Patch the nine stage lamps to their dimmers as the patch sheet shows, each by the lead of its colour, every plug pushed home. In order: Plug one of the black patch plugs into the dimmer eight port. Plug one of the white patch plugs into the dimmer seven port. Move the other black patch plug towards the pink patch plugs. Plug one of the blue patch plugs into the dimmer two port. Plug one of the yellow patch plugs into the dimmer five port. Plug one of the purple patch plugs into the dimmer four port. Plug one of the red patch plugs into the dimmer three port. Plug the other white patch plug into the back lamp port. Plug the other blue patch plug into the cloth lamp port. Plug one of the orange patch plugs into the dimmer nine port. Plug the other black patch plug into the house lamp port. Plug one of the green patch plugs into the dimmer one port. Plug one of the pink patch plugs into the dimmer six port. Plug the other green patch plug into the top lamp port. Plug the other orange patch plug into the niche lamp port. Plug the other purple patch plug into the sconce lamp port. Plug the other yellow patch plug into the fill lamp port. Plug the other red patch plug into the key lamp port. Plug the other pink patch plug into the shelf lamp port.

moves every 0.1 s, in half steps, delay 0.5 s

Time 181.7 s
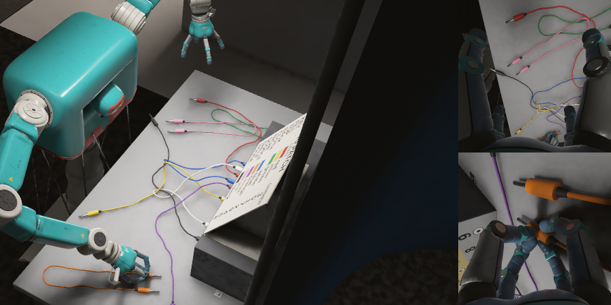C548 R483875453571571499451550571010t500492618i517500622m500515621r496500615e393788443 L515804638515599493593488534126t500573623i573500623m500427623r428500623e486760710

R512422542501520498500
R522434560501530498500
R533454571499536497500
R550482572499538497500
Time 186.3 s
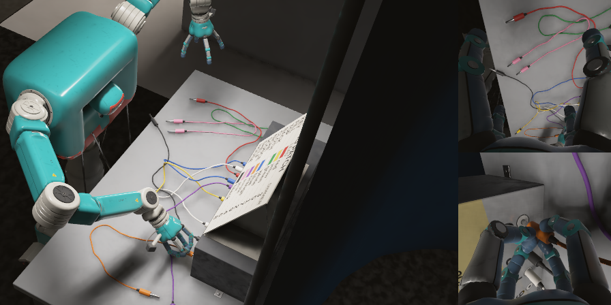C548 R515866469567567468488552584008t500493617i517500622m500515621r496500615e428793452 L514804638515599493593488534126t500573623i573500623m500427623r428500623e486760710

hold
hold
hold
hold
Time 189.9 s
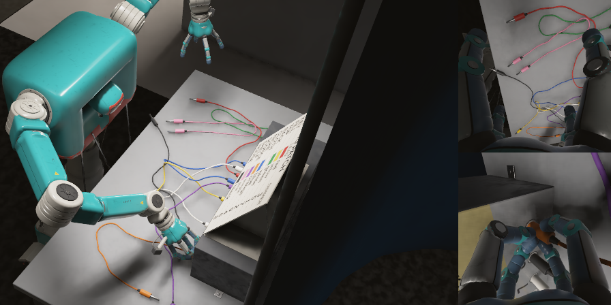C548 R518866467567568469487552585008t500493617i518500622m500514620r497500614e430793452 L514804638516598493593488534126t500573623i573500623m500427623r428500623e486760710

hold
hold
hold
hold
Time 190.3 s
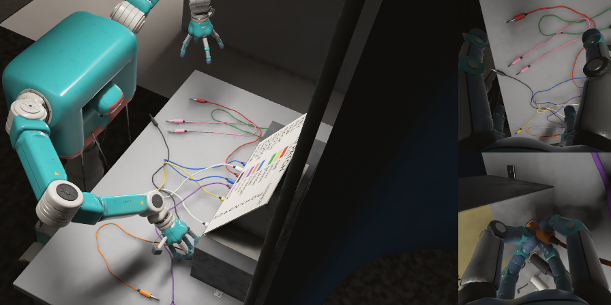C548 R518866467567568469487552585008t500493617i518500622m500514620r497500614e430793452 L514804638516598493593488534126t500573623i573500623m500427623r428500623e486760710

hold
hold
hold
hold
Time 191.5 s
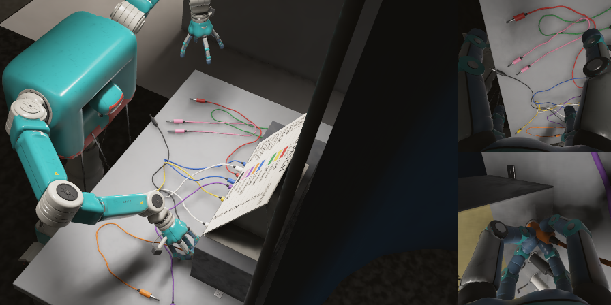C548 R518866467567568469487552585008t500493617i518500622m500514620r497500614e430793452 L514804638516598493593488534126t500573623i573500623m500427623r428500623e486760710

hold
hold
hold
hold
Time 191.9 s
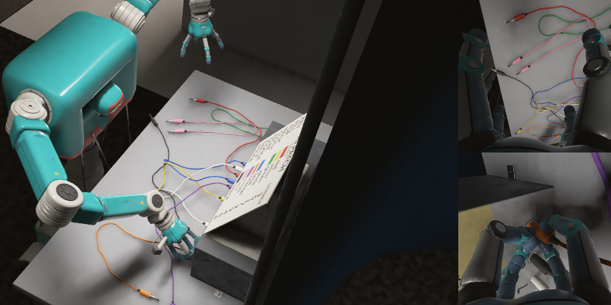C548 R518866467567568469487552585008t500493617i518500622m500514620r497500614e430793452 L514804638516598493593488534126t500573623i573500623m500427623r428500623e486760710

hold
hold
hold
hold
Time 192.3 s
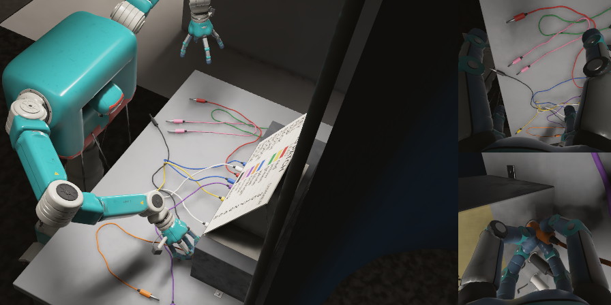C548 R518866467567568469487552585008t500493617i518500622m500514620r497500614e430793452 L514804638516598493593488534126t500573623i573500623m500427623r428500623e486760710

hold
hold
hold
hold
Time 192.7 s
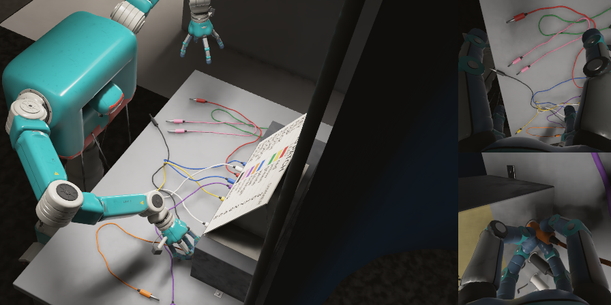C548 R518866467567568469487552585008t500493617i518500622m500514620r497500614e430793452 L514804638516598493593488534126t500573623i573500623m500427623r428500623e486760710

hold
hold
hold
hold
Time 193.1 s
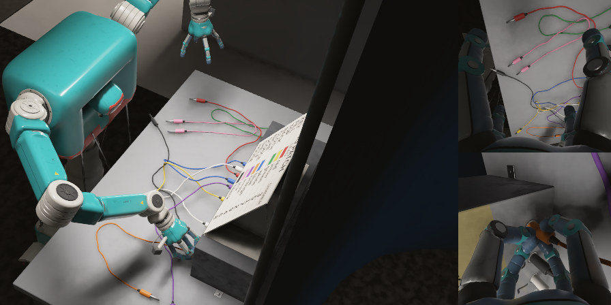C548 R518866467567568469487552585008t500493617i518500622m500514620r497500614e430793452 L514804638516598493593488534126t500573623i573500623m500427623r428500623e486760710

hold
hold
hold
hold
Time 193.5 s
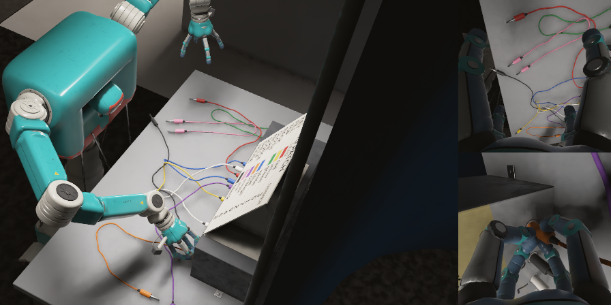C548 R518866467567568469487552585008t500493617i518500622m500514620r497500614e430793452 L514804638516598493593488534126t500573623i573500623m500427623r428500623e486760710

hold
hold
hold
hold
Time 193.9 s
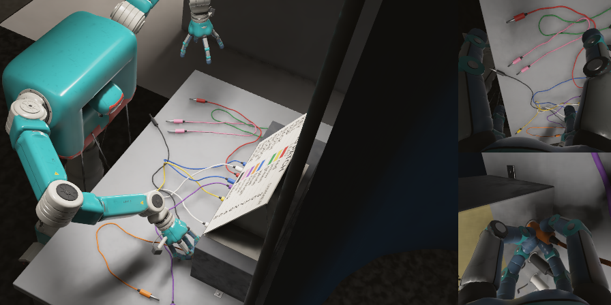C548 R518866467567568469487552585008t500493617i518500622m500514620r497500614e430793452 L514804638516598493593488534126t500573623i573500623m500427623r428500623e486760710

R508496492t500506496i472500482m500477485r510500494
R497494497t500497501i484500491m500488493r498500501
R492490499t500486505i501500499m500505501r483500507
R488484503t500482506i509500501m500512503r477500508
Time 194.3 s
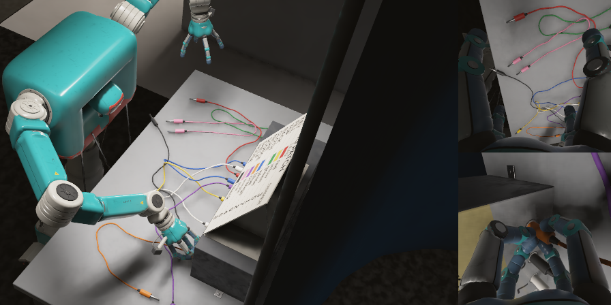C548 R518866467567568469487552585008t500493617i518500622m500514620r497500614e430793452 L514804638516598493593488534126t500573623i573500623m500427623r428500623e486760710

R474470510i510500501m500513503
R460460522t500492502i509500501m500511502e481470489
R455460539505500504500i504500500m500504500
R456466557511502509500i501500500
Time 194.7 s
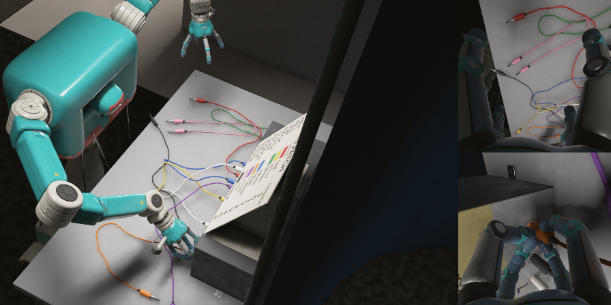C548 R518866467567567468488552585011t500490618i518500622m500515621r496500615e429792452 L515805638515599493593488534126t500573623i573500623m500427623r428500623e486760710

R461470575520504515500i499500500m500498500
R468474584526506520500m500499500
R474478589529506523500
R478482591528506525500
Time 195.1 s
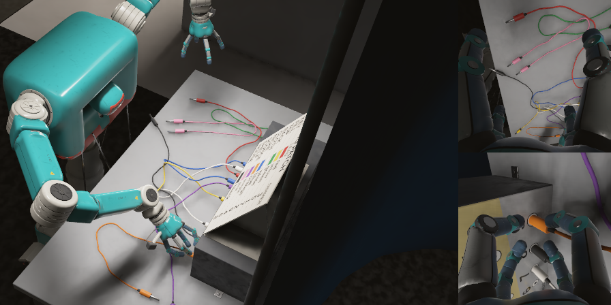C548 R512860470567567468488552585041t500474623i527500623m500528624r475500623e425787450 L515804638515599493593488534126t500573623i573500623m500427623r428500623e486760710

R480482592529506523500
R480484592529506523500e538484527
R479486593526506525500
R484486593526506525500
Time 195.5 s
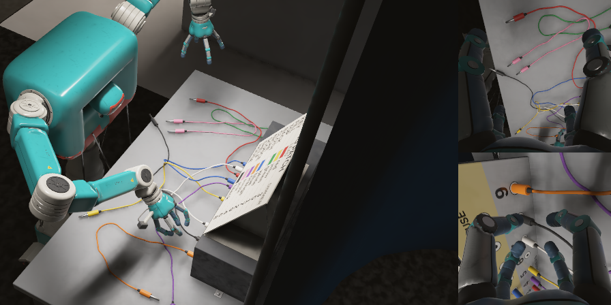C548 R503854489556580479486534593041t500473623i527500623m500527623r474500623e428782452 L515804638515599493593488534126t500573623i573500623m500427623r428500623e486760710

R484488593526508525500
R484488593526508526500
R484490593526506526500
R485492594524508526500
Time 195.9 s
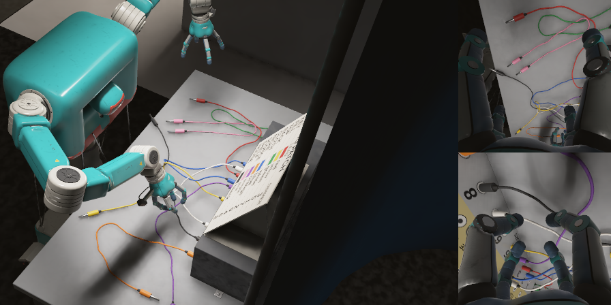C548 R499852507542591493486514598041t500473623i527500623m500527623r474500623e437779458 L515805638515599493593488534126t500573623i573500623m500427623r428500623e486760710

R485494594524508526500
R485494594523508527500e540516543
R486494592523508527500
R486496592523508527500
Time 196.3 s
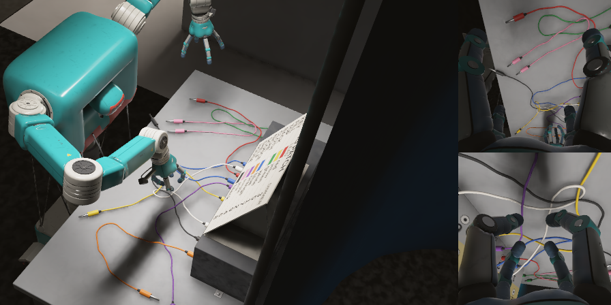C548 R496850527524597509492493599041t500473623i527500623m500527623r474500623e446781465 L515804638515599493593488534126t500573623i573500623m500427623r428500623e486760710

R486500592522508529500
R486500592522506529500
R486502592522506529500
R486504592520508528500
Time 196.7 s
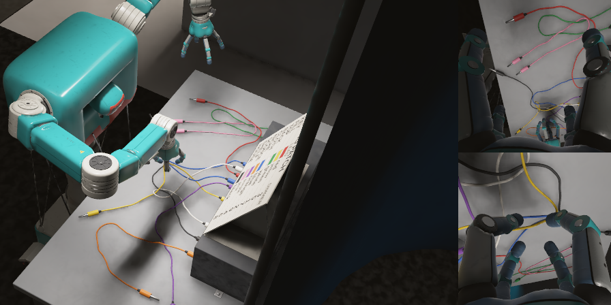C548 R493849551504596527502473596041t500473623i527500623m500527623r474500623e455785475 L515805638515599493593488534126t500573623i573500623m500427623r428500623e486761710

R484508591520508530500
R485512589520506530500e517552562
R488518584520506530500e511552559
R486522577519506528500e506554557
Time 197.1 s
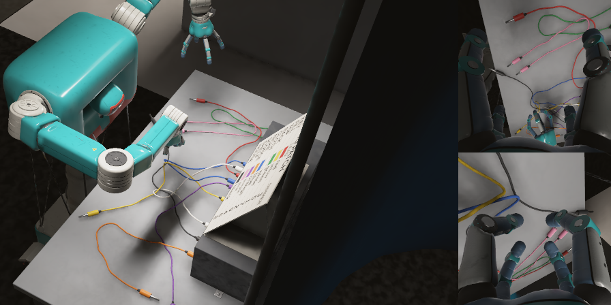C548 R490850568488590541513461591041t500473623i527500623m500527623r474500623e462794486 L515804638515599493593488534126t500573623i573500623m500427623r428500623e486761710

R487528560512504518500e502546546
R489528541e501528533
R491518520
R498504506
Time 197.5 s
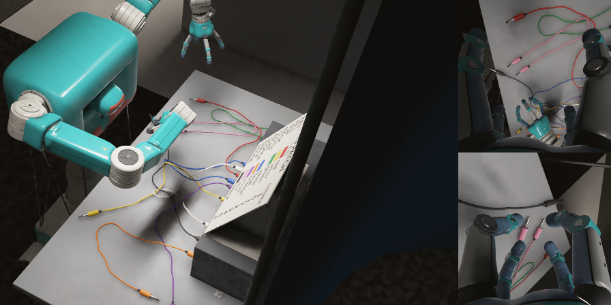C548 R487852588471579554528452583041t500473623i527500623m500527623r474500623e466805499 L515804638515599493593488534126t500573623i573500623m500427623r428500623e486760710

R500498500500500500500
hold
hold
R480510526
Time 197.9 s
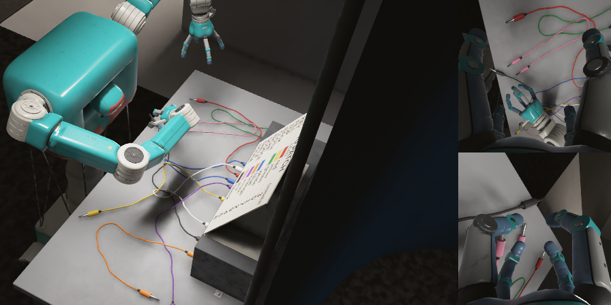C548 R485859600464571561535450579041t500473623i527500623m500527623r474500623e467812507 L515805638515599493593488534126t500573623i573500623m500427623r428500623e486761710

R464528554500498500500
R462546558
R471556546
R481552529
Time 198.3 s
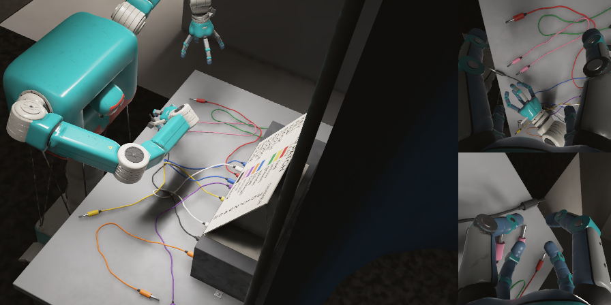C548 R485859600464571561535450579041t500473623i527500623m500527623r474500623e467812507 L515804638515599493593488534126t500573623i573500623m500427623r428500623e486761710

R490540513e494518519
R496520505
hold
hold
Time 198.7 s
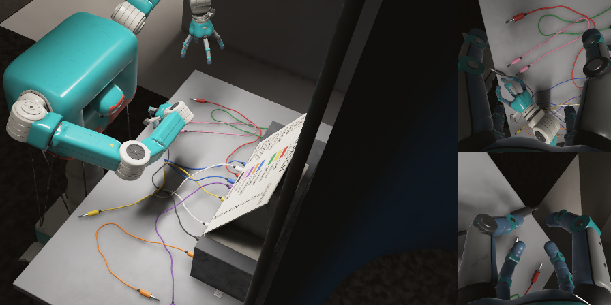C548 R478869611463571560534450580041t500473623i527500623m500527623r474500623e466818515 L515804638515599493593488534126t500573623i573500623m500427623r428500623e486761710

hold
R497498501t500507501i491500500m500491500r508500501
R497500503t500511501i488500500m500488500r511500501
Rt500511500i487500500m500487500r512500500
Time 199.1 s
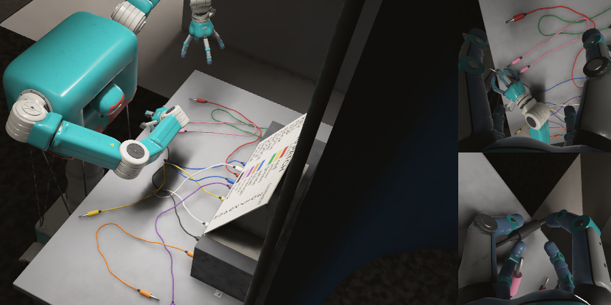C548 R477874613463571560534450579039t500474623i527500623m500527623r474500623e465820518 L515804638515599493593488534126t500573623i573500623m500427623r428500623e486760710

Rt500504499i494500498m500494498r507500498
Rt500509495i487500493m500487493r515500492
Rt500515491i481500487m500481487r524500485
Rt500517489i481500487m500481487r525500484
Rt500516490i488500492m500488492r523500485
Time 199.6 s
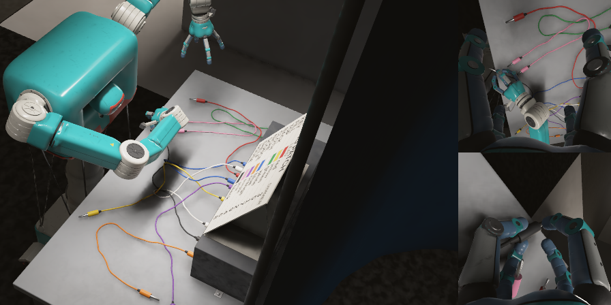C548 R476875613463571560534450580022t500483624i517500624m500518624r481500625e465821518 L515805638515599493593488534126t500573623i573500623m500427623r428500623e486760710

Rt500515491i490500494
hold
hold
R498472499
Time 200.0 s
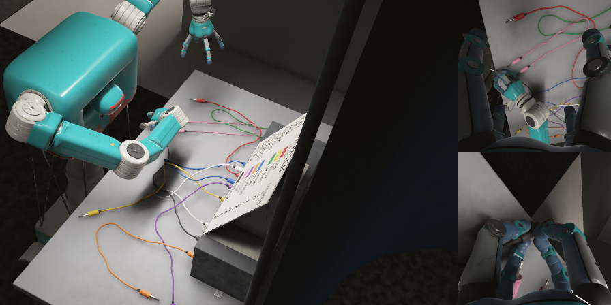C548 R476875613463571560534450580008t500484622i505500617m500506617r484500623e465821518 L515804638515599493593488534126t500573623i573500623m500427623r428500623e486760710

R499444497
R499418493
R500404485e516444474
R501396477e514440469
